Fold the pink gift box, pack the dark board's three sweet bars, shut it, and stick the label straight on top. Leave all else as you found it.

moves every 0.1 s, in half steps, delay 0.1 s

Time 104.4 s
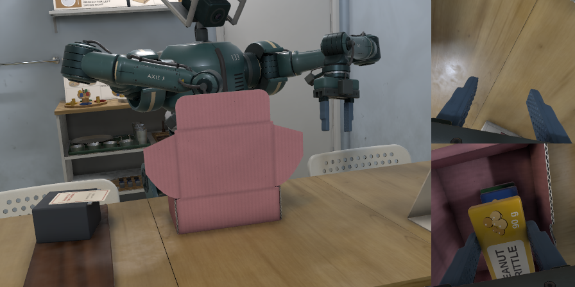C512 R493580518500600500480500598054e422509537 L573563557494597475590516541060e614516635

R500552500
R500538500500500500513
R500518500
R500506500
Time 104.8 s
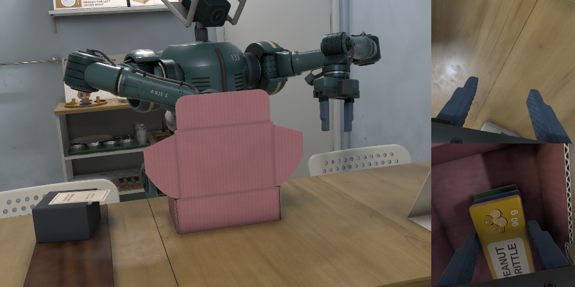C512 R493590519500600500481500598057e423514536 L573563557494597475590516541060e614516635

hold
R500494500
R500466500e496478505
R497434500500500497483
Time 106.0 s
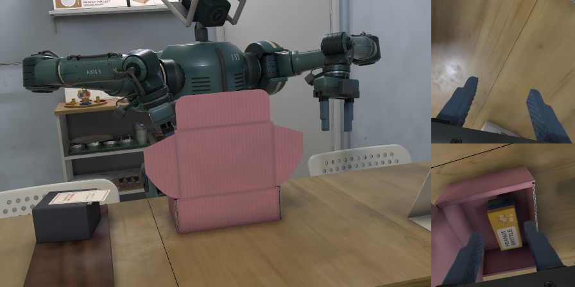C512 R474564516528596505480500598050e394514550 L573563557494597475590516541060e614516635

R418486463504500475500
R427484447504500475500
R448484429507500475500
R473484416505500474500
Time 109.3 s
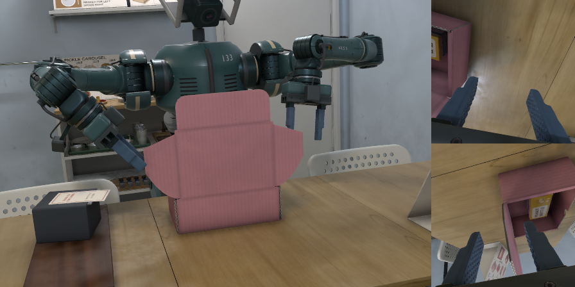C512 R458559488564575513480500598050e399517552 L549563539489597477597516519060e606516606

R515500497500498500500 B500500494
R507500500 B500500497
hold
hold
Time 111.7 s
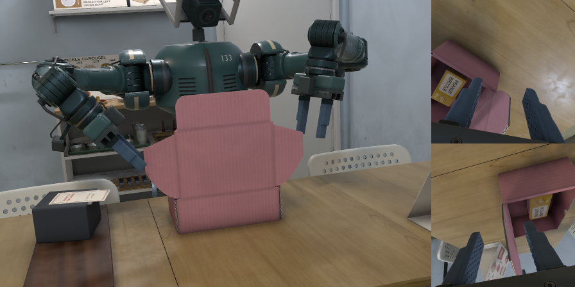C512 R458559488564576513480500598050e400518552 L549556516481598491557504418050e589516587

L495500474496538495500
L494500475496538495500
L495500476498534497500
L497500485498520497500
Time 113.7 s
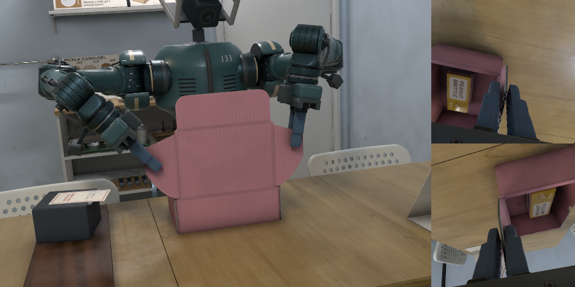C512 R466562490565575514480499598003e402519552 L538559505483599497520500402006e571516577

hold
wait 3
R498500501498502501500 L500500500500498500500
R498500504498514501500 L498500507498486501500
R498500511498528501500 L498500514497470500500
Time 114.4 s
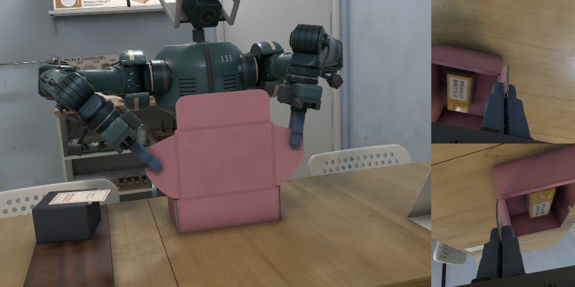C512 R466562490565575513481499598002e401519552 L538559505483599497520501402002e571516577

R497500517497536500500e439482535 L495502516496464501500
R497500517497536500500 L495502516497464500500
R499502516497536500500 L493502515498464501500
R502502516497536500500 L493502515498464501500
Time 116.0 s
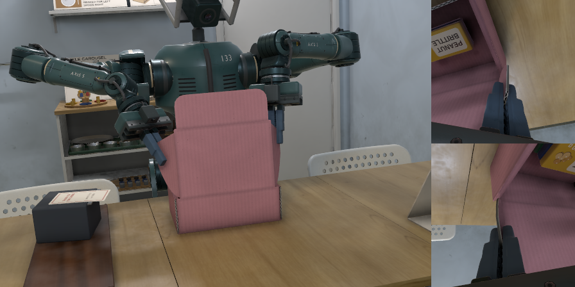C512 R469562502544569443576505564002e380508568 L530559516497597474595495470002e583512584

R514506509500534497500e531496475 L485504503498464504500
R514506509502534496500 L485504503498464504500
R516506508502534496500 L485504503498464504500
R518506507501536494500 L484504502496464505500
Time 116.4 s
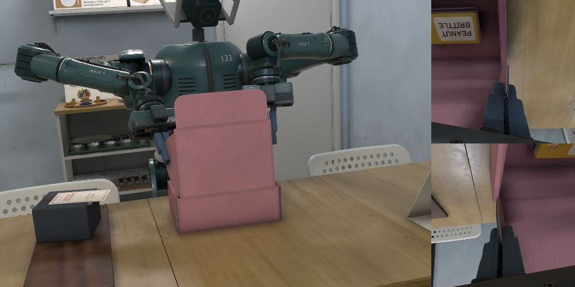C512 R471562504531567433590503544002e386508563 L527560517501596472600497494002e581511583

R516506505501534494500 L486504501496466505500
R516506505498532494500 L486506501495468504500
R510514510488520494500e535504480 L488512507486478501500
R505522514478508494500 L492520516476490498500
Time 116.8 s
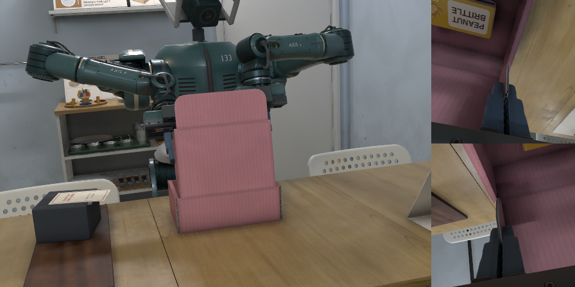C512 R474563505512564424599500515002e395507557 L524560517507595469597500524002e578510581

R502524516475502493500 L494524519472498496500
R499526516475500493500 L494526519472500496500
R501526514475498493500 L496526518474502495500
R499528513476498495500 L496528518475502493500e507504502
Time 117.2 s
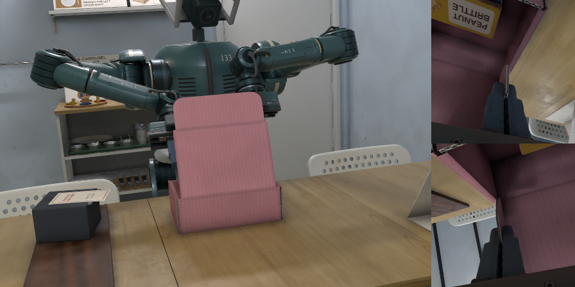C512 R474566509511545412599497511002e398513554 L523564521512585449596503529002e582511583

R499528513476500495500 L496528515475502496500e503506500
R501530512475500493500 L496530515475500496500
R502530509475498493500 L497530512475500493500
R500528507479498495500e502556499 L497528512476502495520e492514493
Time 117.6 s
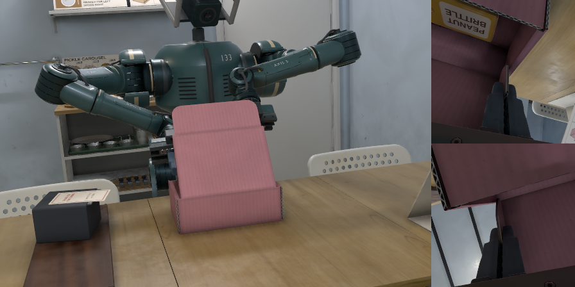C512 R473570511513523404599495512002e401522551 L522569524516570431596505527002e583512584

R498516504492492503500e478540511 L496518508488502497500e496514495
R494504499504488509500e461512521 Le499506498
R496502498509492508500
L500498503
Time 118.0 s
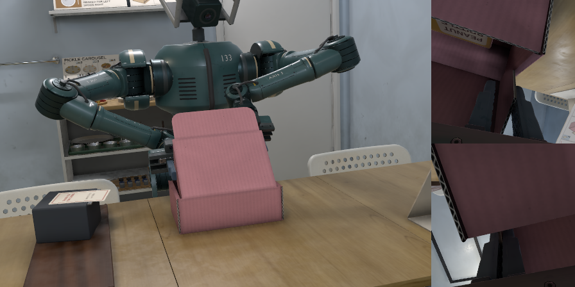C512 R473573512517512402599497516002e398530553 L521572526517561423596506526020e582515582

L496486518
L493472535
L492466543
R497506500 L494466542500502500500
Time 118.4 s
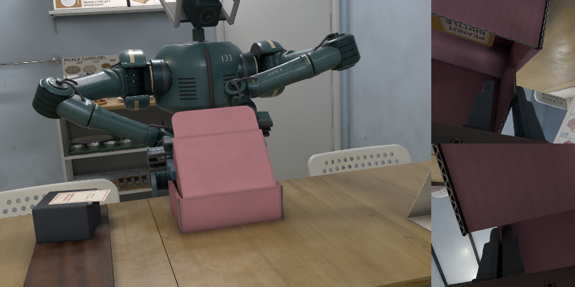C512 R473572512519515403598498519002e397529553 L521570528517562423596506526023e582513583

L499464526505514496500
L504462509510528493500e536468533
L507462502511534492500e545466541
L507462502511536492500e545472544
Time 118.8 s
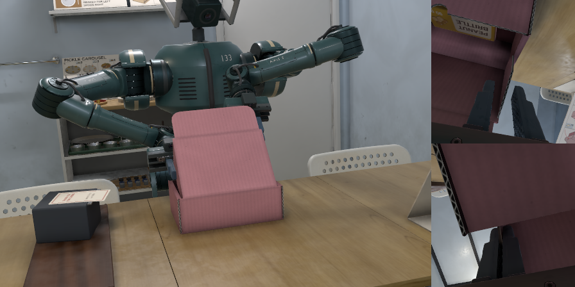C512 R473572512519515403598498519002e397529553 L520561535510564424599502516022e587508587

L506460498511536492500e542476544
L505460496511536492540e535478541
L502458493511536492540e529480536
L498462491510534493540e520484527
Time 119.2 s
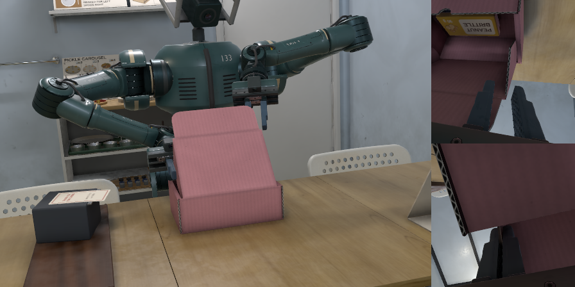C512 R473572512519515403598498519002e397529553 L521552535494570429599496488026e595502596

L498476494505522496537
hold
hold
hold
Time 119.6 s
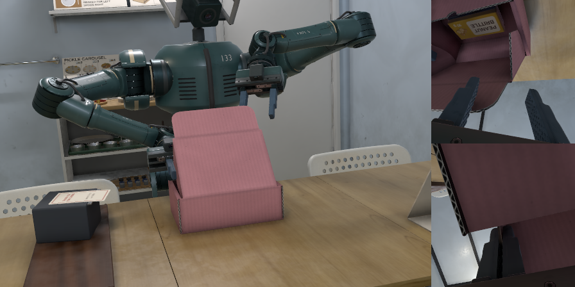C512 R473572512519515403598498519002e397529553 L521547534485574434596494472057e598500600

hold
hold
hold
L497484492504516495500
L495468484508530491500
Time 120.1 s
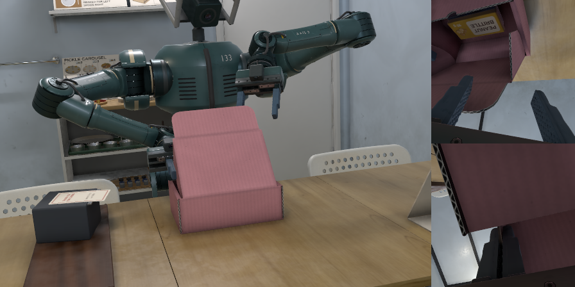C512 R473572512519515403598498519002e397529553 L521547534485574434595493470072e598500600

L493460480511534492500
L490460480511536492500
L488460477511536492500
L487462475511536492500
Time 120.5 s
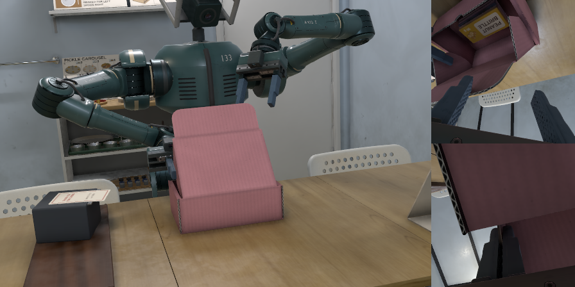C512 R473572512519515403598498519002e397529553 L520539530474581447584491446072e597499600

L482466476508536491500
L477472475508536491500
L467480475511536492500
L459492475511536492500
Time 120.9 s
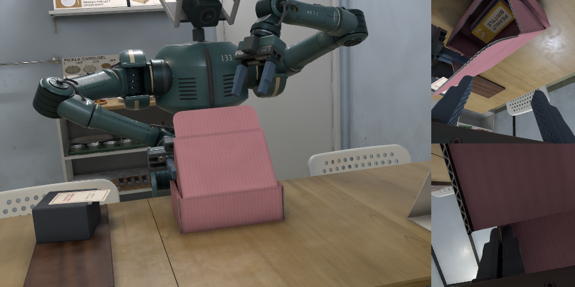C512 R473572512519515403598499519002e398529553 L516532525468585459568491427072e591498594

L456504480510536490500e440500459
L455512483510536490500e438500463
L455518486510536490500
L455522489510536493500
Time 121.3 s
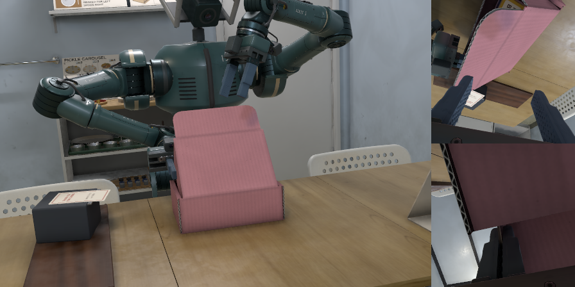C512 R473572512519515403598499519002e398529553 L506533520465591479542495410072e578499585

L450524489510534493500
L450526489507528492500
L467518492504516495500
hold
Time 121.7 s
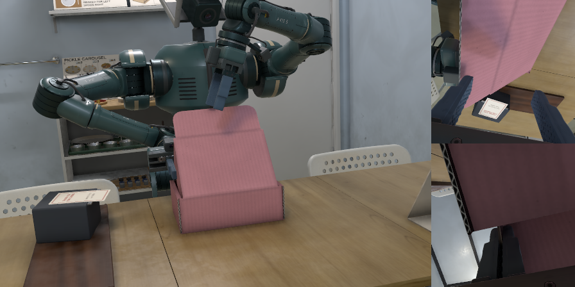C512 R473572513519515403598499519002e398529553 L497537518466594492522500402072e563502578

hold
hold
L506512498
L513526498
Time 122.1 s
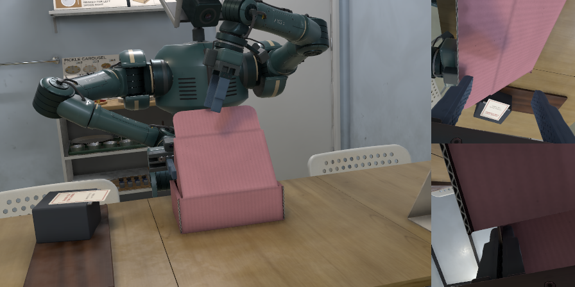C512 R473572513519515403598499519002e398529553 L496538518467594493520500402072e561503577

L508536511
L499540526
L497546522e525514504
L498554514500500500497e518516501
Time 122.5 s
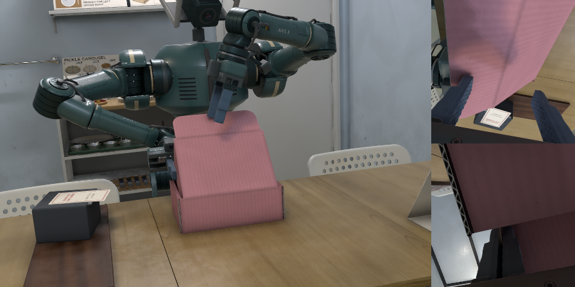C512 R473572513519514403598499519002e398529553 L497545520466594493520500402072e566506578

L499558506
L502556499499500498489
L504548492
L504538485496500498491
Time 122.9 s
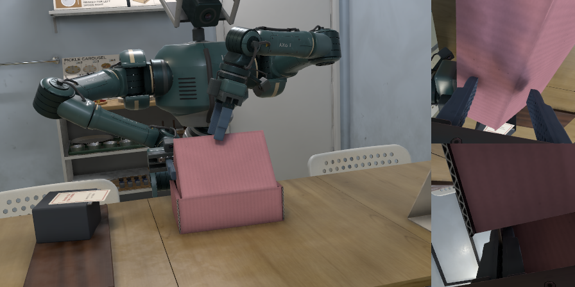C512 R473572512518514403598500518002e398529553 L496556523466594494520501402059e569510578

L504528482488500497500
L503522480479502495491
L504518482475502493500
L503514488474500495492
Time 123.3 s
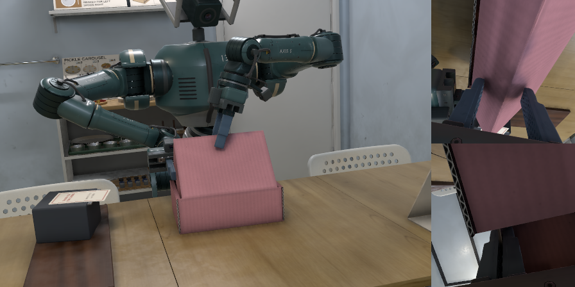C512 R473573512518514403598500518002e398529553 L497560520468593484519490402045e570512578

L503510488476498495495e514486509
R499502498503498498517 L503508490482500496500
R496502498
R494502499
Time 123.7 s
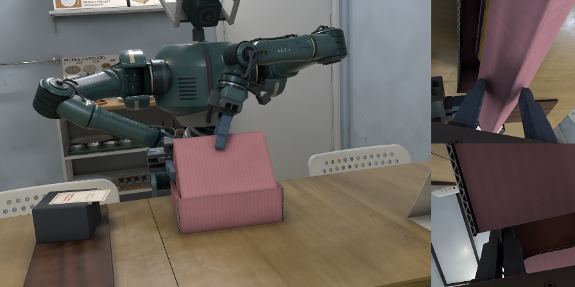C512 R472573512519515403598500519008e398529553 L497561518471591470518475405040e573510579

R497500500502500499500
R501500502500498500500
R498502521500486500500e467510519
R492506543500474500500e440518539
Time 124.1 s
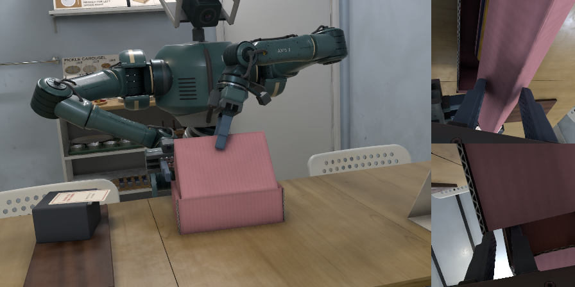C512 R472573513521515403598499521019e396529554 L497561518471591470518474405041e573510579

R488508551500470500500e420518554 L500506497
R489506545500468500500e428514560
R488504534499472498500e432506560
R484500522503480500500e444500556
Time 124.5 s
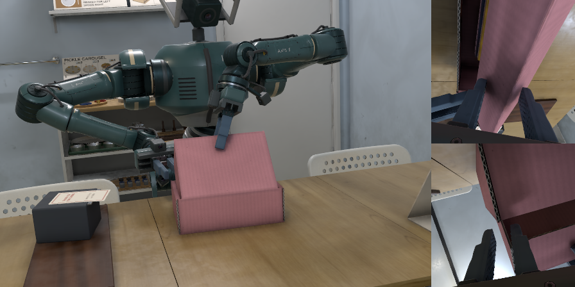C512 R469574523541516410591499542019e381533564 L497561518471591470518474405040e573510579

R471496504513488508500e447482559
R457494489526492515500e443472571
R451490474530496518500e451472568
R454486464528498514500
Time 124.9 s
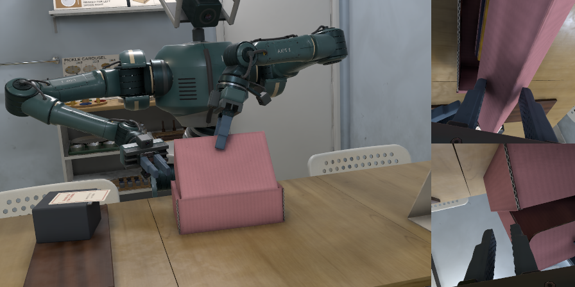C512 R462573523547530417587500549019e369530578 L497561518471591470518474405040e573510579

R472490476516500508500
R491496492
hold
hold
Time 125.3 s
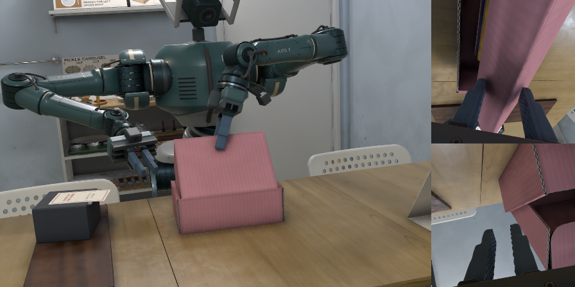C512 R457571519545540421587499549019e364526585 L497561518471591470518474405040e573510579

hold
hold
R500504500
hold
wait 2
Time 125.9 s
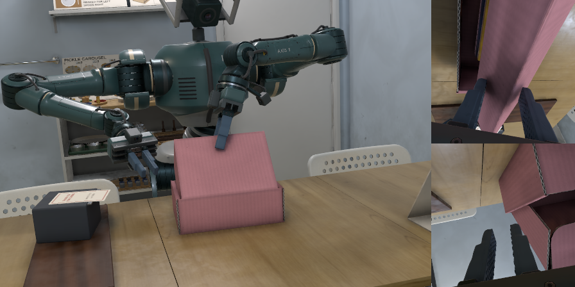C512 R457572519545540421587499549019e364526585 L497561518471591470518474405040e573509579

L502512499490500497497
R499498498503502500500 L500518500482502496500
R486488498506512505500 L500520500478504497500
R473478497509522513500 L500522500478504497500
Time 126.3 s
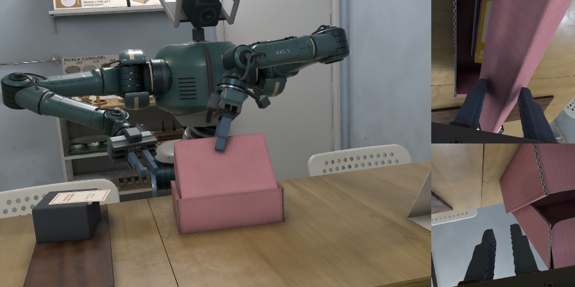C512 R456571519544542420588499548019e364526584 L497563519472588462517466408038e575509580

R469474498513526518500 L502524503476502495500
R473472497514528519532 L502526509474500495497
R490470493514526519500 L501528512472500496500
R507468490517526520500 L501530514472500496500
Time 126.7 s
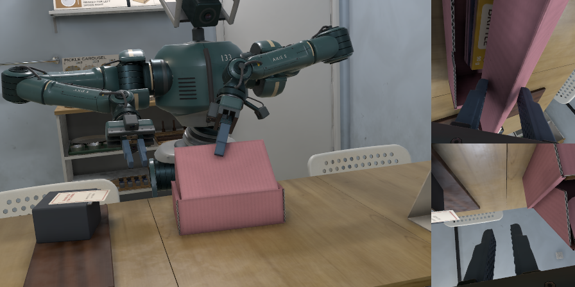C512 R451565518522554418595507530024e366522581 L497567520474580446514448416037e577509581

R515472484519526519500 L499530513472500496500
R515478479519524519500e570446436 L501528512476498495500e498514497
R499490476520522520500 L502516509500498500500e497498500
R484498472520522520500 L501504504524500502503
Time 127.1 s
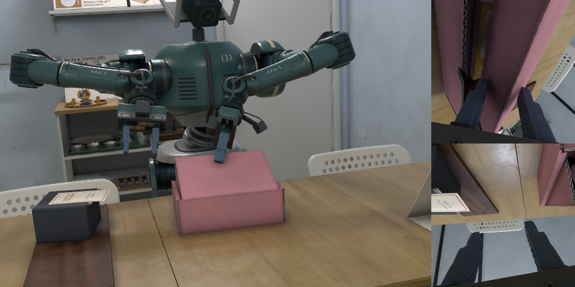C512 R453560515499566425597518514051e379512568 L497573523476570432512433427038e578512581

R477504472521522519500 L499498506536500506500
R474506475523520518500 L499498508539500506510
R472508476525518517500 L498500511539500506500
R472512476525518517500 L498500511538500504511
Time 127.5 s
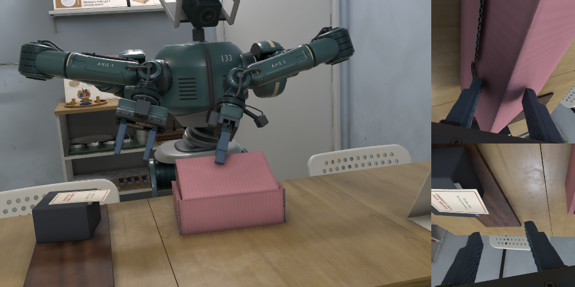C512 R448561509478576439595530503051e388507562 L497572524473584453515455412049e578510581

R473514477527516517500 L496508518539500506500
R472516479529514516500 L495512521538500507515
R473520480528514514500e534494482 L495516524536500506500
R474524482528512514500e536498481 L495518521535500504515
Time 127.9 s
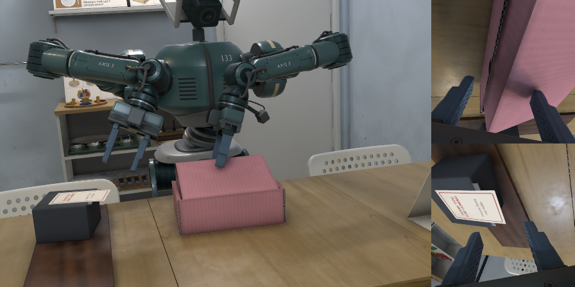C512 R442564504462583459591542500051e395506558 L496573528469592477516482403073e576513580

R477526485529512513500 L497524522528502504500
R477528489530510510500 L497528520517502503500
R488518494518506507500 L497528512510500500500
R496506498 L498526507
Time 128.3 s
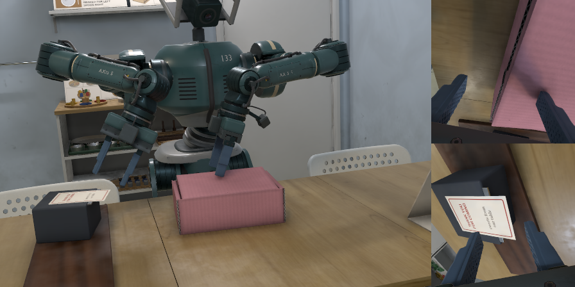C512 R437569501452585481587549502051e402507554 L495578532466594493516499401085e575518578

R500500500500500500500 L500516503e500502500
L500502500e501494502
L505464496500502503500e506482505
L512428486499504508500
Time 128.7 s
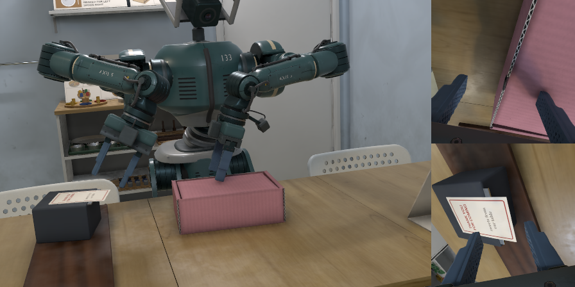C512 R437570501451585481587550502051e403508553 L495579533466594495516500401084e574518578

L533430464497508517500
L551456441497512527460
L563480427498514531460
L564490425496516532460
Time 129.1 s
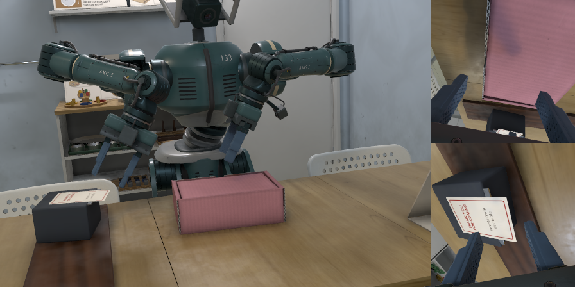C512 R437570501451585481587550502051e403508553 L503567523452588496509500400079e580519581

L564496425495516531463e495542496
L560498429496514528500e476532491
L537498456496508518500e479514488
Le495502496
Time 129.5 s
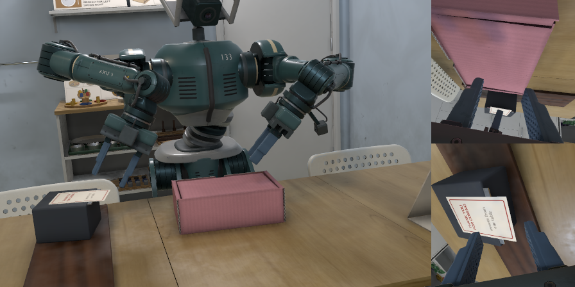C512 R437569501451585481587550502051e403507553 L517566508434575500499499400043e578528579

hold
hold
hold
hold
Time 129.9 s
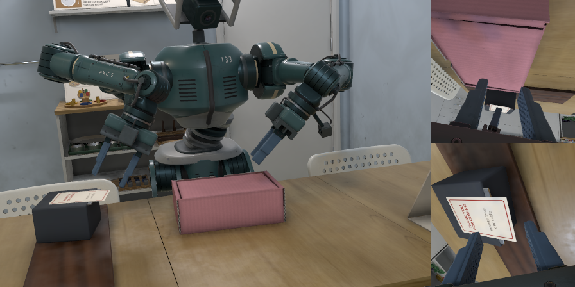C512 R437570501451585481587550502051e403508553 L517566508433574500498498400038e578528579

R486508498 L500502500
R475514496
R474524495
R478530494
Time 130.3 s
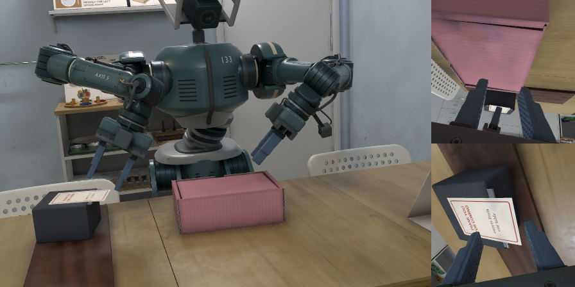C512 R433572501452585481587550502051e401509554 L517566508433575499498498400038e578528579

R480532493
R482528493
R484510495
R489492498500500500482
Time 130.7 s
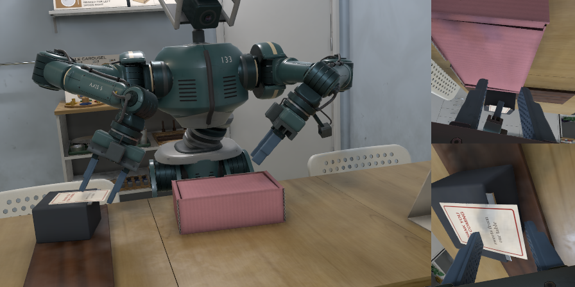C512 R429578499451585481587550502051e399512554 L517566508433575499498498400038e578528579

R497484500
R503484500500500500468
R501488502
R500492500500500500471
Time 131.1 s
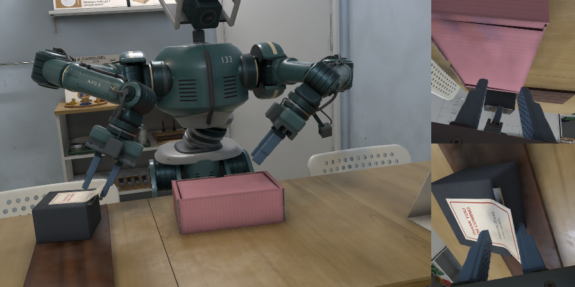C512 R429575499452585481587550503029e398512555 L517566508433575499498498400038e578528579

R500498500
R503500500
R503502500
hold
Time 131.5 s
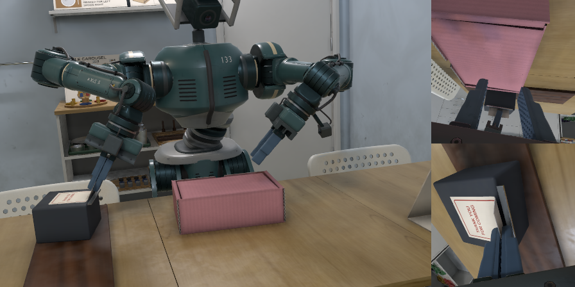C512 R429573499451585481587550502000e398511555 L517566508433575499498498400038e578528579

hold
hold
hold
R500490500
R496470501
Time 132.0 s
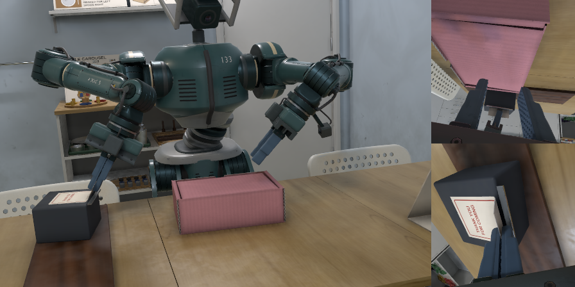C512 R429573499451585481586550502000e398511555 L517566508433575499498498400038e578528579

R484446499496496491500e472472523
R479436498491492484500e453474534
R490450493489488481500
R505470486487488479500
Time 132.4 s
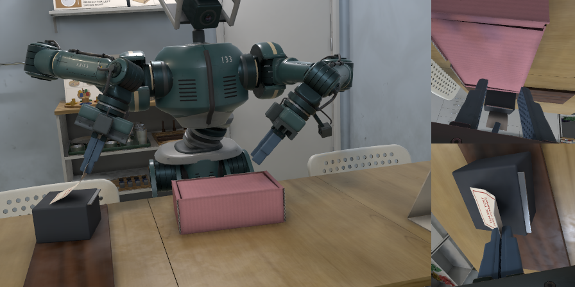C512 R426562499459588476590544504000e393507559 L517566508433575499498498400038e578528579

R513480483487488479500
R515478484487486482500
R520468493490480493500
R527458503494472505500
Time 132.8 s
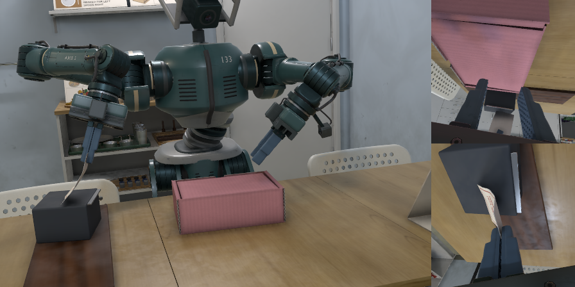C512 R428557495474590464594532510000e386507563 L517566508433575499498498400038e578528579

R536458508494466509500
R544464512494466509500
R549478513494466509500e510482500
R554488513493466510500
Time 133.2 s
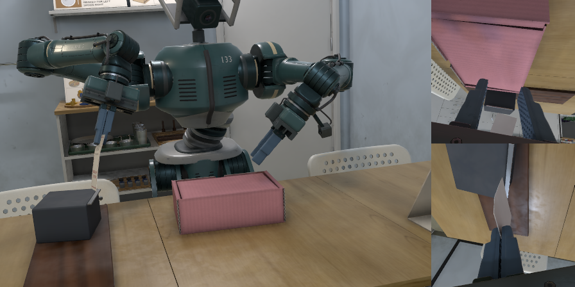C512 R437549498479586454587538531000e386505564 L517566508433575499498498400038e578528579

R555496514493468510500
R556500516494468509500
R556504516494466509500
R555506514493466510500
